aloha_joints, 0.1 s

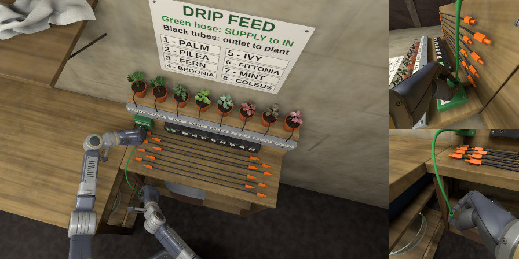R joints -30 33 -36 56 -7 -41 83, 476 244 680, -1 55 -83, 100 1 0, 1, tips 15 35 124, 16 58 125, 7 45 63, -10 43 56, -22 42 51. L joints 32 61 -30 34 86 -68 -143, 730 292 847, 81 -9 -58, 11 99 0, 0, tips 18 -39 123, 16 -59 126, 7 -45 63, -10 -43 56, -22 -42 51. Torso joints 498. Base. Camera 345 -47 1985, 36 9 -93, 25 -97 1
[0.551, 1.060, -0.525, 0.595, 1.496, -1.184, -2.503, 0.00, 0.018, -0.039, 0.123, 0.016, -0.059, 0.126, 0.007, -0.045, 0.063, -0.010, -0.043, 0.056, -0.022, -0.042, 0.051, -0.523, 0.572, -0.626, 0.982, -0.122, -0.717, 1.451, 0.01, 0.015, 0.035, 0.124, 0.016, 0.058, 0.125, 0.007, 0.045, 0.063, -0.010, 0.043, 0.056, -0.022, 0.042, 0.051, 0.498, 0.000, 0.000, 0.000]

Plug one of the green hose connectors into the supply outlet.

[0.541, 1.070, -0.520, 0.572, 1.501, -1.173, -2.516, 0.00, 0.021, -0.075, 0.103, 0.024, -0.019, 0.102, 0.007, -0.045, 0.063, -0.010, -0.043, 0.056, -0.022, -0.042, 0.051, -0.611, 0.638, -0.609, 0.789, -0.171, -0.614, 1.555, 0.00, 0.018, 0.052, 0.118, 0.019, 0.040, 0.119, 0.006, 0.045, 0.063, -0.010, 0.044, 0.055, -0.021, 0.041, 0.051, 0.498, 0.000, 0.000, 0.001]
